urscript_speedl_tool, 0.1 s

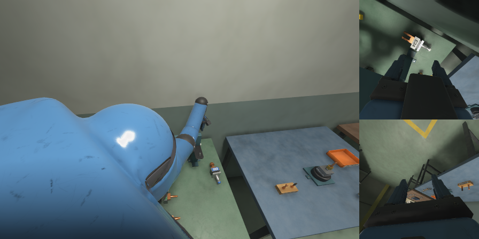R 560 574 -170, 55 83 9, -67 38 63, 63. L 116 716 676, -6 100 -5, 92 8 38, 75. Base. Head 57 42. Camera 905, 0 67 74, 100 0 0

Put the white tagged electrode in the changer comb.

speedl(in_tool([0.000, 0.000, 0.000, 0.00, 0.00, 0.00]), a=5) # right
rq_move(85) # right
speedl(in_tool([0.003, 0.009, 0.130, 0.00, 0.00, 0.00]), a=5) # left
rq_move(52) # left
set_base([0.000, 0.000, 0.00])
set_head([0.00, 0.00])
